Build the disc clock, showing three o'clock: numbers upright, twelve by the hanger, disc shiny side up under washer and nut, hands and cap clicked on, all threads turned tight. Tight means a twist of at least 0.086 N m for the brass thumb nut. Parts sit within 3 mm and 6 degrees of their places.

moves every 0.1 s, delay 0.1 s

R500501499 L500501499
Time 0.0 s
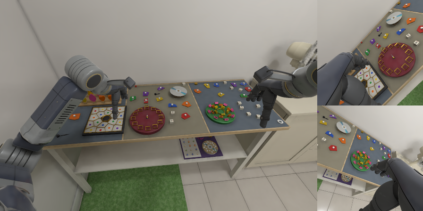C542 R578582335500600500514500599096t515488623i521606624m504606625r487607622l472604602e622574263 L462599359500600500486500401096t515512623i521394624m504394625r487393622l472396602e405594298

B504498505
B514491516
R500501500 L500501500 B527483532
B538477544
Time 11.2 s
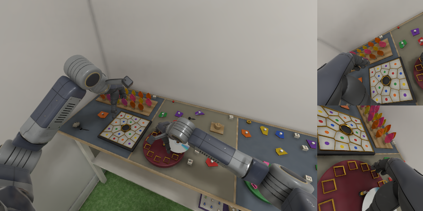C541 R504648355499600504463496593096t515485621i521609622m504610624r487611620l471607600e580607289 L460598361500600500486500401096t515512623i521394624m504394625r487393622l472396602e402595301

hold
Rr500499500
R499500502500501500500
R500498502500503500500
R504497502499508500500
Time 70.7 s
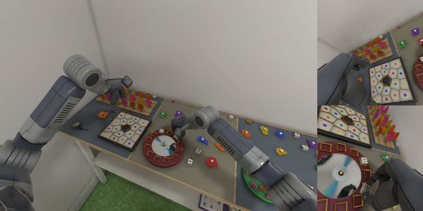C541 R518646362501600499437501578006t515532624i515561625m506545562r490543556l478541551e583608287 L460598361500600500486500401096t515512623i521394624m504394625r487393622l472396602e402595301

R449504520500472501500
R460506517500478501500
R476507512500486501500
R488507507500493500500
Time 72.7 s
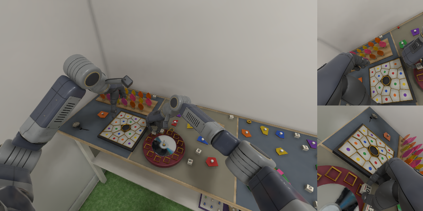C541 R493650371500600500408500539006t515532624i515561625m506545562r490543556l478541551e559599301 L460598361500600500486500401096t515512623i521394624m504394625r487393622l472396602e402595301

R498511503
R499508503t501512497i502488497
Rt500505499i500497499
Rt500499500i500501500
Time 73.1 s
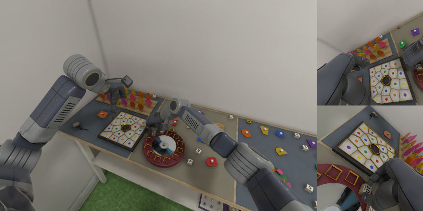C541 R493654372500600500408500540006t515531624i515561625m506545562r490543556l478541551e558600301 L460598361500600500486500401096t515512623i521394624m504394625r487393622l472396602e402595302

R499504503t500499500i500503500
Rt500497500i500504500
Rt500497500i500504500
hold
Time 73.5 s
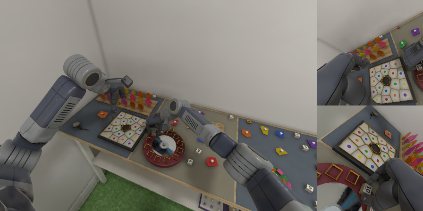C541 R493654372500600500408500540010t515529625i516564625m506545562r490543556l478541551e558600301 L460598361500600500486500401096t515512623i521394624m504394625r487393622l472396602e402595301

hold
Rm500499505r500499502l501498502
Rm500498507r500498506l500498505
Ri500501500r500498504
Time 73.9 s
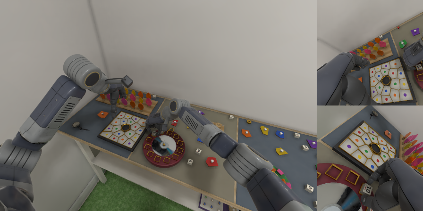C541 R493654372500600500408500540014t515526625i515567626m506544565r490543557l479540552e558600301 L460598361500600500486500401096t515512623i521394624m504394625r487393622l472396602e402595301

Rm500500507r500498506
Rr500499505l501500502
Rm500501504r500499505
R499498502r500500502l500500502
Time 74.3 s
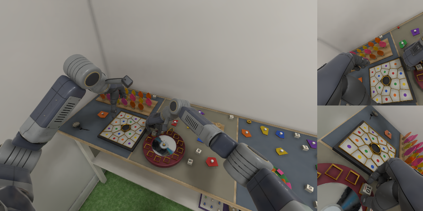C541 R493654371500600500408500540014t515526625i515568626m506543573r490540564l479539556e558600301 L460598361500600500486500401096t515512623i521394624m504394625r487393622l472396602e402595301

R499493502r500500501l500500502
R502489501
R507488499l500500502e522499497
R518491493e533504491
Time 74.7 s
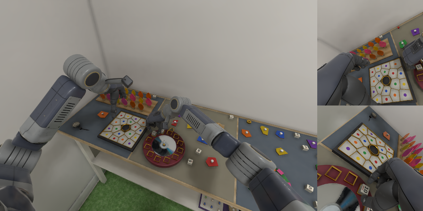C541 R494650371500600500408500540014t515526625i515568626m506543574r490540566l479539558e559599301 L460598361500600500486500401096t515512623i521394624m504394625r487393622l472396602e402595301

R530495486t500497500i500503500e542511483
R543498479e549517474
R552500475t500497500e551519466
R556502472e549519461
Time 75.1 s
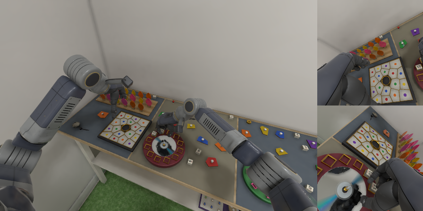C541 R510647363500600501409499540018t515524625i516570626m506543574r490540566l478539560e573603295 L460598361500600500486500401096t515512623i521394624m504394625r487393622l472396602e402595301

R556503472499500499500e544517458
R556502472e538515456
R556502472e533513455
R557502472499500500500e528512454
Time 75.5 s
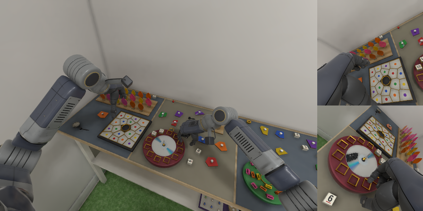C541 R534647350500600501409500541019t515523625i516571626m506543574r490540566l478539560e590610280 L460598361500600500486500401096t515512623i521394624m504394625r487393622l472396602e402595301

R557503472e523510454
R557502472e519508455
R556502472e516505457
R556502472499501499500e514503459
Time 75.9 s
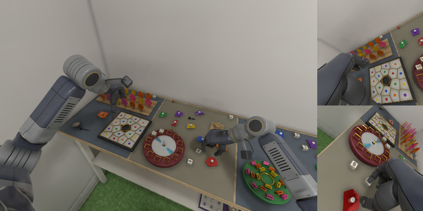C541 R559647338500600501409499541019t515523625i516571626m506543574r490540566l478539560e600614262 L460598361500600500486500401096t515512623i521394624m504394625r487393622l472396602e402595301

R557502472e512501462
R557502472e510499465
R557502473e510496468
R557502473499500500500
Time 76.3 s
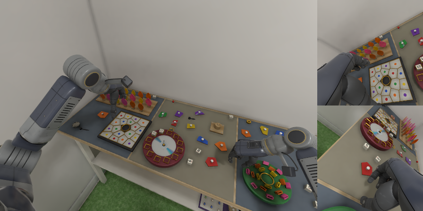C541 R584648325500600501409500542019t515523625i516571626m506543574r490540566l478539560e604615247 L460598362500600500486500401096t515512623i521394624m504394625r487393622l472396602e402595301

R557501472
R557501472
R556501472e512486481
R556502472e513483483
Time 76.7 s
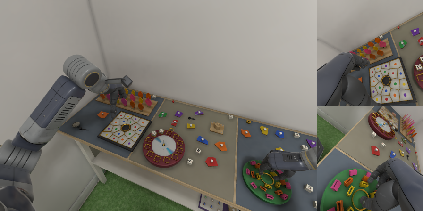C541 R609648312500600500409500542019t515523625i516571626m506543574r490540566l478539560e608613237 L460598362500600500486500401096t515512623i521394624m504394625r487393622l472396602e401595302

R556502472e513482488
R555502472e513481492
R552504474e513479497
R544507478499501499500
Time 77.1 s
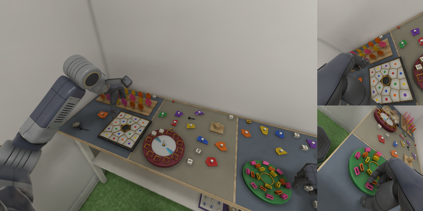C541 R634648299499600500409499542019t515523625i516571626m506543574r490540566l478539560e613605233 L459598362500600500486500401096t515512623i521394624m504394625r487393622l472396602e401595302

R533509484
R519509491
R508507496
R502505499
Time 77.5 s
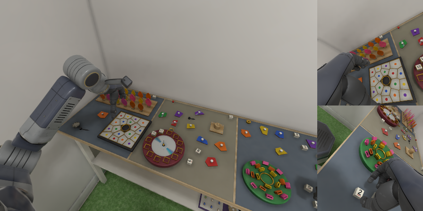C541 R646652293500600500410500543019t515523625i516571626m506543574r490540566l478539560e616600235 L459598362500600500486500401096t515512623i521394624m504394625r487393622l472396602e401595301

hold
R498501501500500500500
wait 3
R498500501
R498499500
